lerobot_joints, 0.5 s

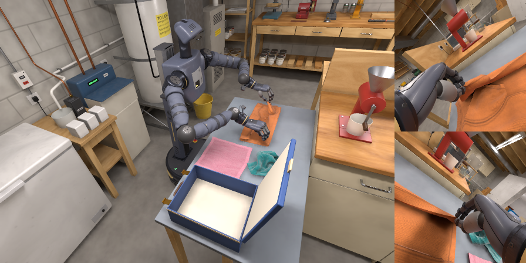R joints 59 48 -76 114 5 -66 79, 612 -179 53, 46 -1 -89, 89 -1 46, 0, tips 16 40 123, 21 56 125, 4 56 125, -13 52 121, -28 53 109. L joints 62 45 -76 124 8 -79 78, 566 133 97, 46 0 -89, -89 1 -46, 0, tips 16 -41 123, 21 -56 125, 4 -56 125, -12 -52 121, -28 -53 109. Torso joints 610. Base. Camera 712 -1103 854, -39 66 -64, 89 44 -9
{"right_j1.pos": 58.7, "right_j2.pos": 48.4, "right_j3.pos": -76.4, "right_j4.pos": 113.6, "right_j5.pos": 4.9, "right_j6.pos": -65.7, "right_j7.pos": 78.9, "right_grip.pos": 0, "right_thumb_x.pos": 15.9, "right_thumb_y.pos": 40.5, "right_thumb_z.pos": 122.9, "right_index_x.pos": 21.4, "right_index_y.pos": 55.5, "right_index_z.pos": 124.8, "right_middle_x.pos": 4.3, "right_middle_y.pos": 55.8, "right_middle_z.pos": 124.9, "right_ring_x.pos": -12.7, "right_ring_y.pos": 51.7, "right_ring_z.pos": 121.4, "right_little_x.pos": -27.8, "right_little_y.pos": 53.4, "right_little_z.pos": 109.4, "left_j1.pos": 61.7, "left_j2.pos": 45.0, "left_j3.pos": -75.6, "left_j4.pos": 124.3, "left_j5.pos": 7.8, "left_j6.pos": -79.5, "left_j7.pos": 78.3, "left_grip.pos": 0, "left_thumb_x.pos": 15.7, "left_thumb_y.pos": -40.8, "left_thumb_z.pos": 122.8, "left_index_x.pos": 21.4, "left_index_y.pos": -55.5, "left_index_z.pos": 124.9, "left_middle_x.pos": 4.3, "left_middle_y.pos": -55.7, "left_middle_z.pos": 124.7, "left_ring_x.pos": -12.1, "left_ring_y.pos": -51.6, "left_ring_z.pos": 121.5, "left_little_x.pos": -27.5, "left_little_y.pos": -52.9, "left_little_z.pos": 109.4, "t1.pos": 609.8, "forward.pos": 0.0, "left.pos": 0.0, "turn_left.pos": 0.0}

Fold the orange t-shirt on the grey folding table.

{"right_j1.pos": 55.1, "right_j2.pos": 48.9, "right_j3.pos": -76.9, "right_j4.pos": 115.1, "right_j5.pos": -2.1, "right_j6.pos": -65.7, "right_j7.pos": 82.3, "right_grip.pos": 0, "right_thumb_x.pos": 16.0, "right_thumb_y.pos": 43.3, "right_thumb_z.pos": 122.0, "right_index_x.pos": 21.2, "right_index_y.pos": 52.9, "right_index_z.pos": 123.9, "right_middle_x.pos": 4.3, "right_middle_y.pos": 55.1, "right_middle_z.pos": 124.6, "right_ring_x.pos": -12.7, "right_ring_y.pos": 52.3, "right_ring_z.pos": 121.4, "right_little_x.pos": -27.7, "right_little_y.pos": 53.3, "right_little_z.pos": 109.4, "left_j1.pos": 55.4, "left_j2.pos": 46.3, "left_j3.pos": -78.6, "left_j4.pos": 127.9, "left_j5.pos": -3.2, "left_j6.pos": -80.3, "left_j7.pos": 82.5, "left_grip.pos": 0, "left_thumb_x.pos": 15.8, "left_thumb_y.pos": -43.0, "left_thumb_z.pos": 122.7, "left_index_x.pos": 21.1, "left_index_y.pos": -52.4, "left_index_z.pos": 123.8, "left_middle_x.pos": 4.3, "left_middle_y.pos": -55.4, "left_middle_z.pos": 124.6, "left_ring_x.pos": -12.1, "left_ring_y.pos": -51.6, "left_ring_z.pos": 121.5, "left_little_x.pos": -27.0, "left_little_y.pos": -53.6, "left_little_z.pos": 109.3, "t1.pos": 609.8, "forward.pos": -0.1, "left.pos": 0.0, "turn_left.pos": 0.0}
